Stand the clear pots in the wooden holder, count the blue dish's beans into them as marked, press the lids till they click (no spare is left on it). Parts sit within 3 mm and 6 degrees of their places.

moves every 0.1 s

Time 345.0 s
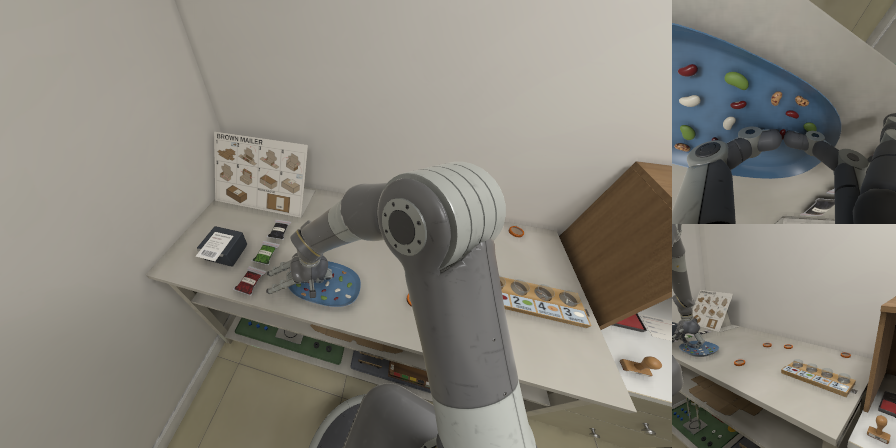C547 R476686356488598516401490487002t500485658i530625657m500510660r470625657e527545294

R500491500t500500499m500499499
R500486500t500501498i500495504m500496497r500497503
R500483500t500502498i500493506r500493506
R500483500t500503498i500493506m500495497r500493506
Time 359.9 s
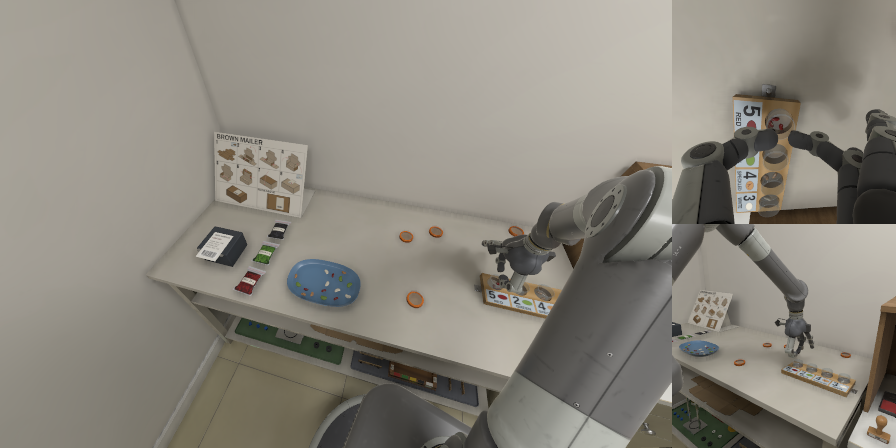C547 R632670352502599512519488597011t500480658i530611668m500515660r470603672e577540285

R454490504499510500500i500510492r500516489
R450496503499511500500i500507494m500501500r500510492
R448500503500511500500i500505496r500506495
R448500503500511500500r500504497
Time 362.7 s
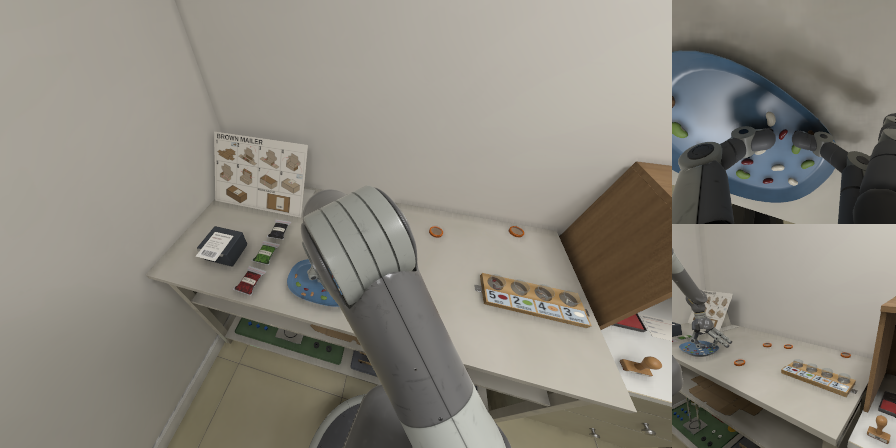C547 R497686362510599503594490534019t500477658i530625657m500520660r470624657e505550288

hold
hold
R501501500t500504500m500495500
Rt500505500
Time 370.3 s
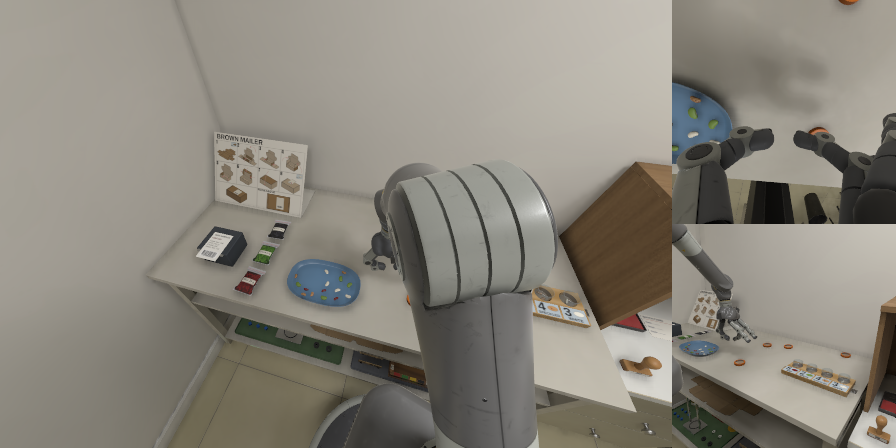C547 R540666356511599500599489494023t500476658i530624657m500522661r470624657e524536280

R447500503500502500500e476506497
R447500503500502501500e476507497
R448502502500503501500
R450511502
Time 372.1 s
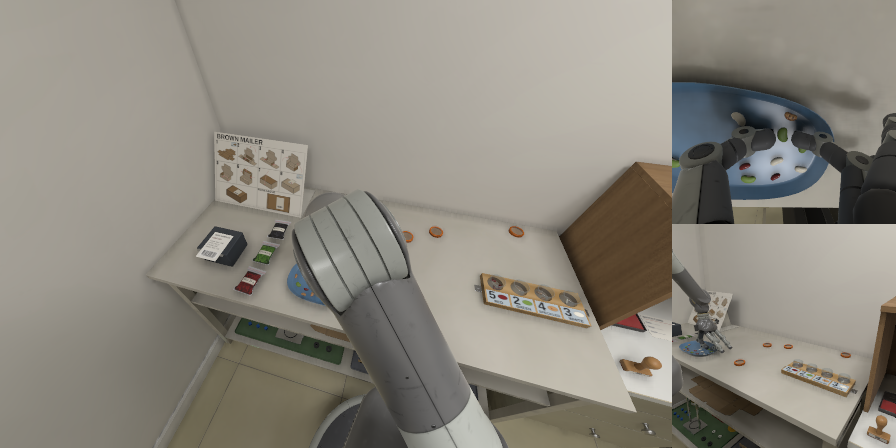C547 R504686358510599499599490488016t500479658i530624657m500518660r470625657e503550287

R500502500t500503500m500495500
Rt500503500m500496500
Rm500496500
R501500500t500503500m500495500
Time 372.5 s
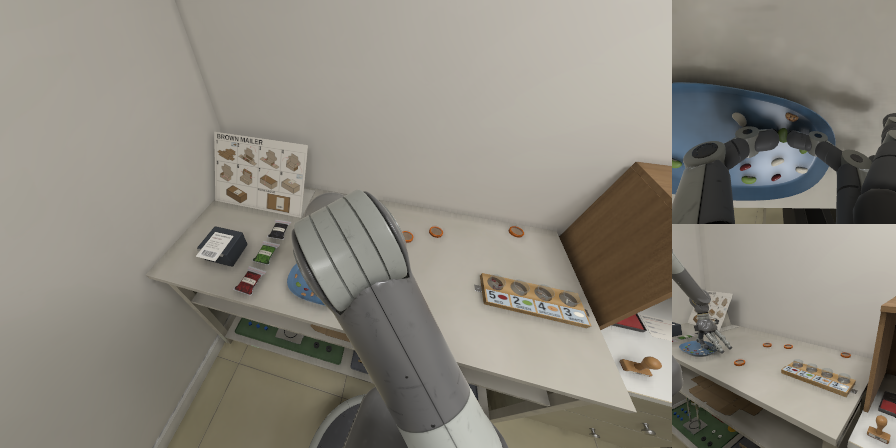C547 R504686358510599499599490488008t500482657i530624657m500513660r470625657e503550287

R501497500t500499500m500499500
R501493500t500500499i500498502m500497498r500498502
R500488500t500501499i500493506m500496497r500493506
R500485500t500502499i500493506r500493506
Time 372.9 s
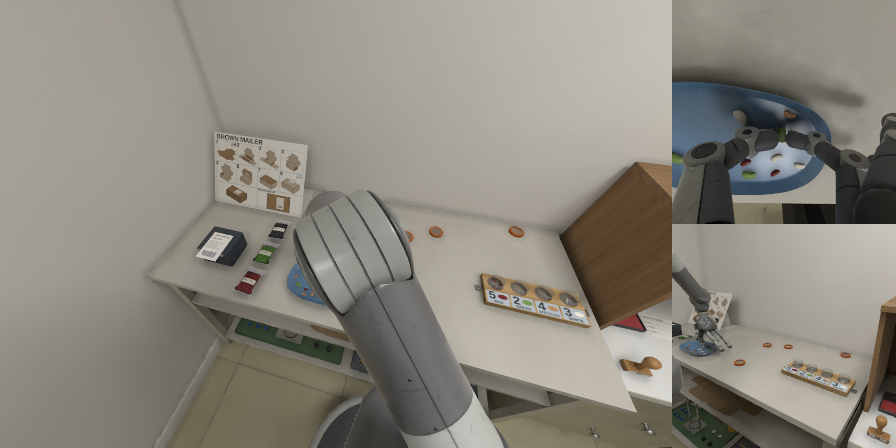C547 R504683358510599499599490488007t500482657i530622659m500512660r470622659e504549285

R500483500t500504499i500492506m500496498r500492506
R501486500i500492506r500492506
R500493500i500492506r500492506
Ri500492505r500492505
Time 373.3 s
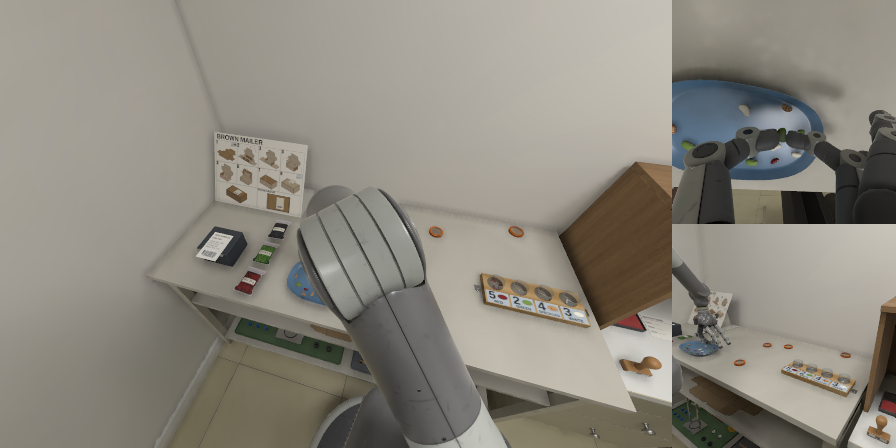C547 R504678358510599499599490488007t500482658i530612667m500512660r470613667e505546283

Ri500492505r500492505
hold
R501494500i500494503r500493504
R501484500
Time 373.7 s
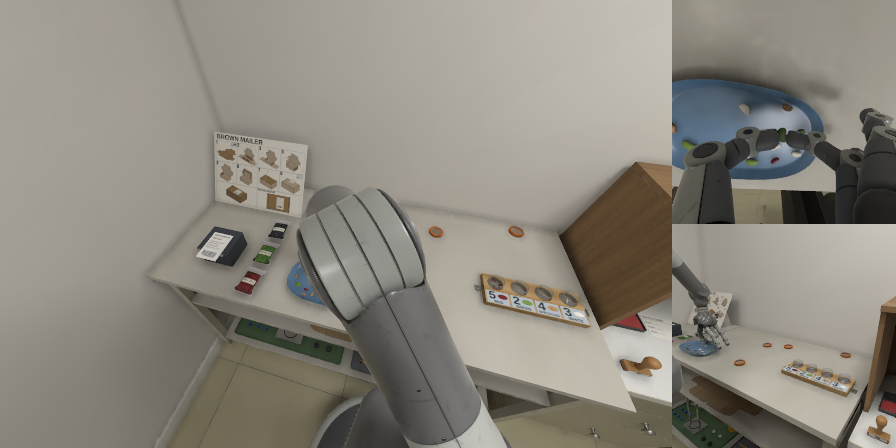C547 R504677358510599499599489488007t500482658i530604672m500512660r470604672e505546283

R509477498500501500500i500496502
R524473496500502500500
R538478494500503500500
R548488492499503500500
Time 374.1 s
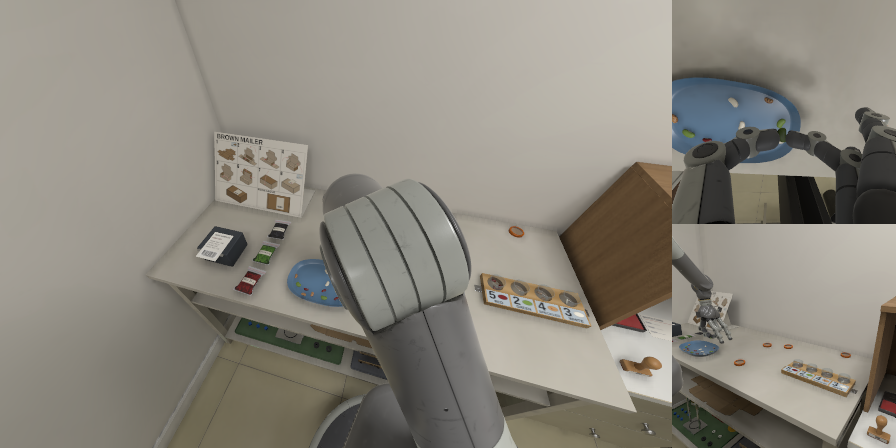C547 R511668357510599499599490486007t500482658i530600674m500512660r470601674e512539278

R553496492499503499500
R554499492500504499500
R553499491500504500500
R554500491500503500500
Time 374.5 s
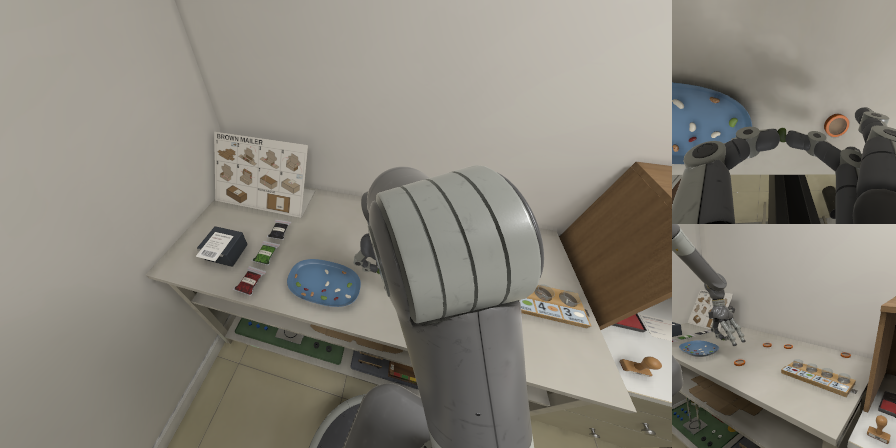C547 R537666353510599498597490480007t500482658i530600674m500512660r470601674e521535277

R554500492499503499500
R553500492499503499500
R553500491500503499500
R554500491500504499500
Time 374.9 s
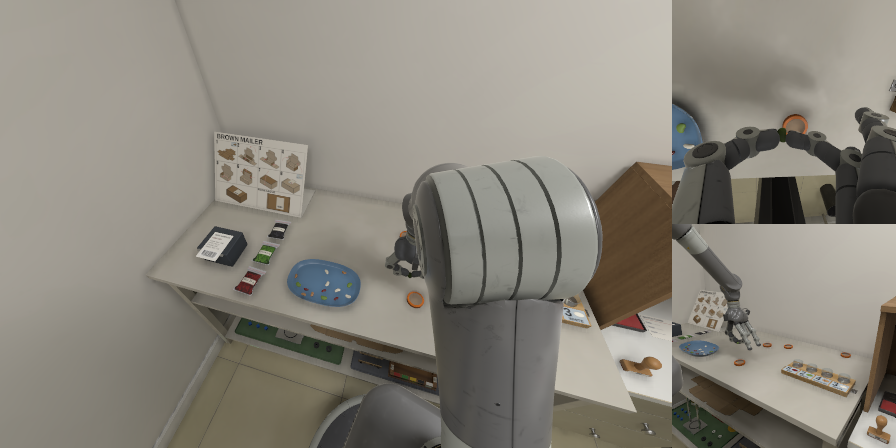C547 R561666349511599497596489476007t500482658i530600674m500512660r470601674e530534279

R553500491500504500500
R553500492500503500500
R554499491500503499500
R554499491500503499500
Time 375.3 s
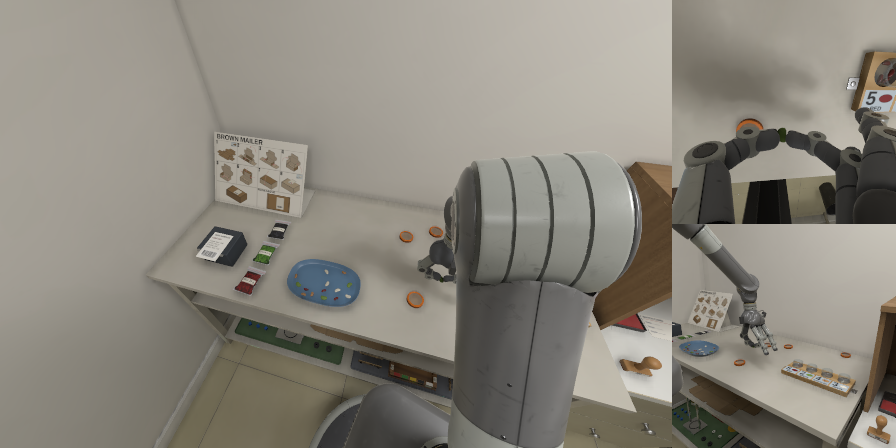C547 R584666345511599497595489471007t500482658i530600674m500512660r470601674e539534282

R553500492500503499500
R553500492500504499500
R554500493500504499500
R554500495500503499500
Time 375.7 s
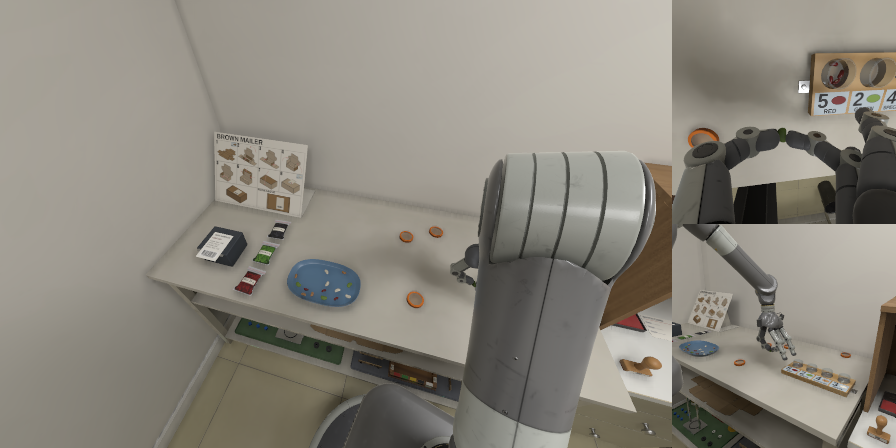C547 R608666342511599496593488466007t500482658i530600674m500512660r470601674e548536287

R554500498500503500500
R553500503500503500500
R553500506500503499500
R553501510500503499500
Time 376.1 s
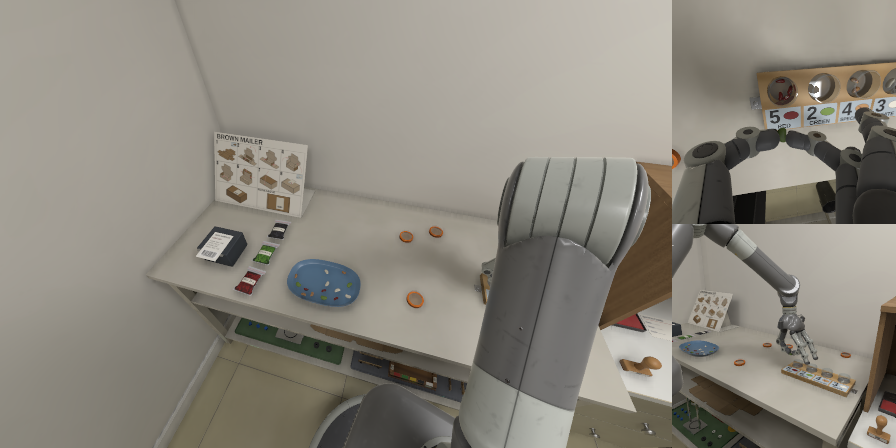C547 R632666342511599495592488462007t500482658i530600674m500512660r470601674e560543295

R549506512500503499500
R543515511501503499500
R530521508501502499500
R514522503
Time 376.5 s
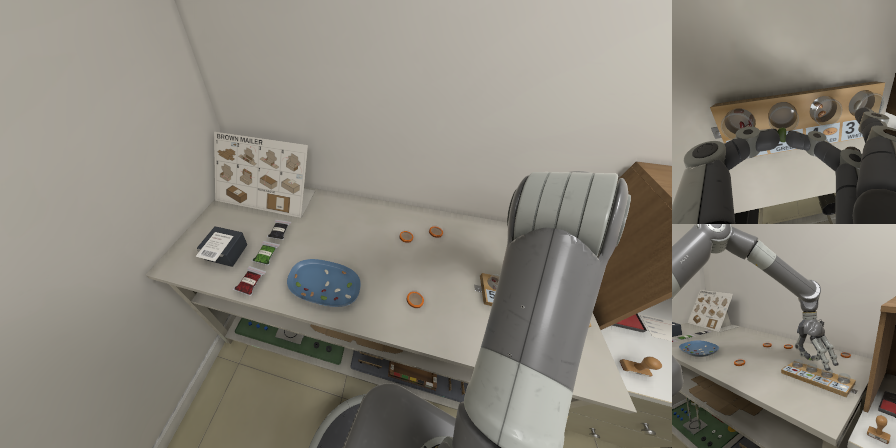C547 R650672347511599494590488458007t500482658i530600674m500512660r470601674e572554303

R502517501
hold
hold
R500499500
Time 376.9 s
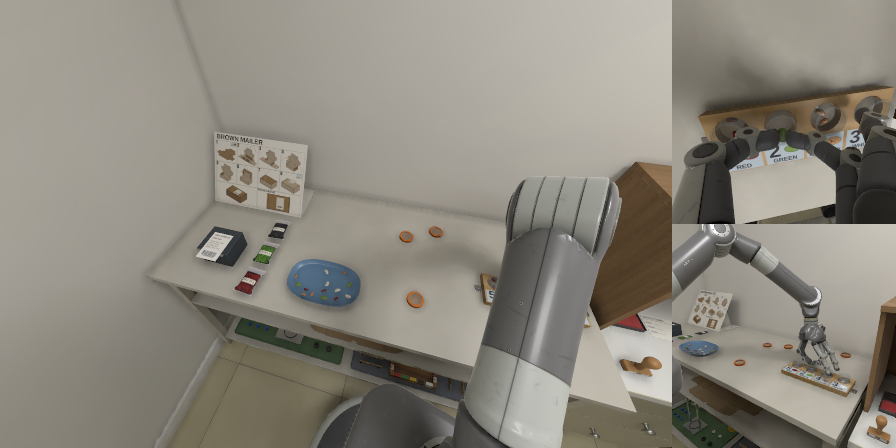C547 R651676347511599495590488458007t500482658i530600674m500512660r470601674e573556304

hold
Rt500502499m500498499
R500499500t500501500m500499500
R500497500t500498500m500502500
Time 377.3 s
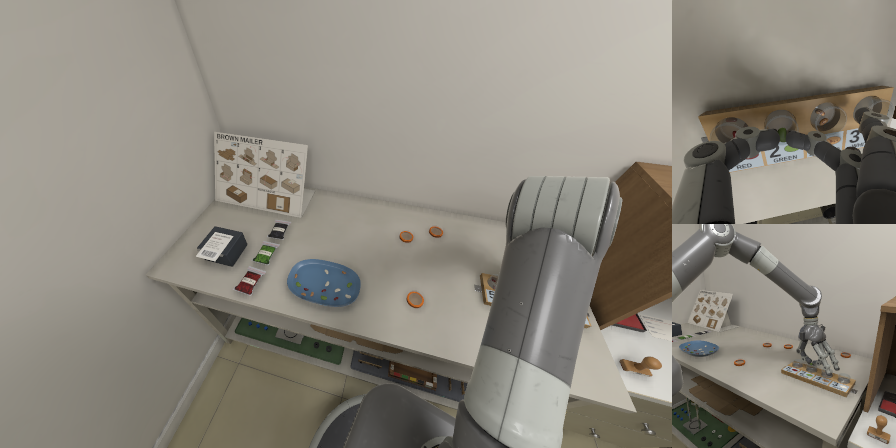C547 R651676347511599495590488458007t500482658i530600674m500512660r470601674e573556304

R500496500t500497500m500503500
R500492500t500495500m500505500
R498485500i500511494m500506500r500511494
R488480500500501500500i500516490m500505500r500516490e486490495
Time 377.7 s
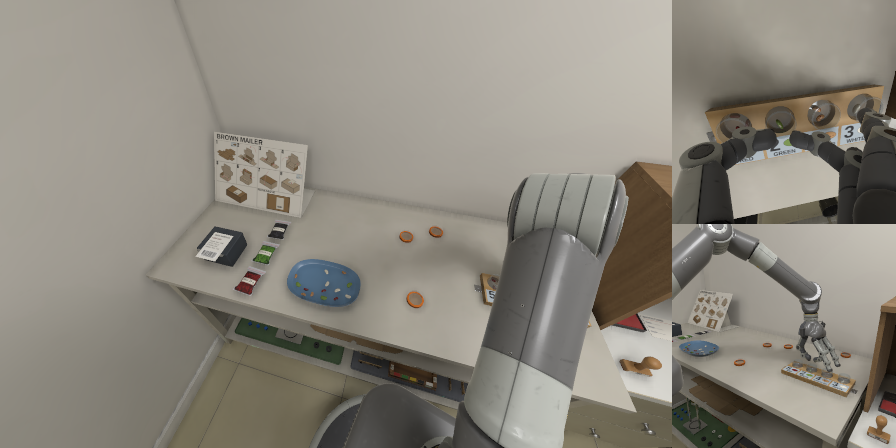C547 R650671347511599495590487458016t500478658i530606671m500518660r470607671e572554303

R472480500499502501500t500499500i500516489r500516489
R459484500498503501500i500514490r500512491
R451492500498504501500i500510492r500509493
R448498500498504501500r500506495
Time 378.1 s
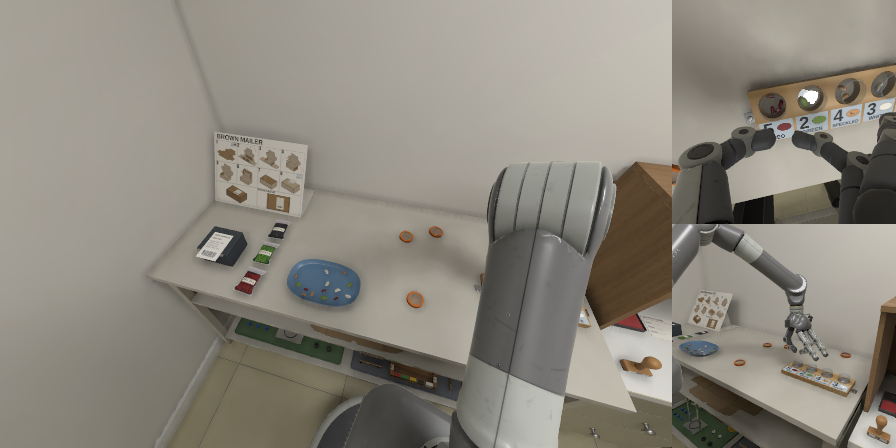C547 R632665347510599493588488454019t500478658i530622659m500520660r470622659e560547299

R447500500498503501500
R447500500498503501500i500502499
R447500500498504502500r500501499
R448500500498504502500
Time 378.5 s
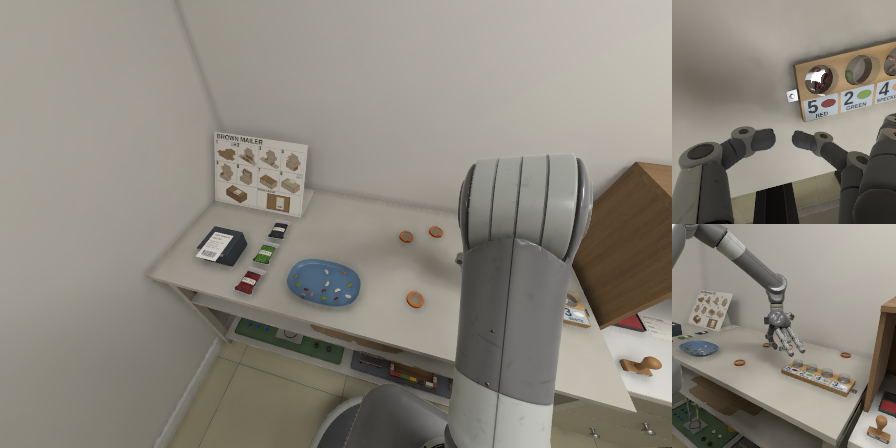C547 R608665347508599490585488449019t500477658i530624657m500520660r470624658e547542295

R448500500498503502500
R447500500498503502500
R447500500499503501500i500502498r500502498
R448500500499503501500
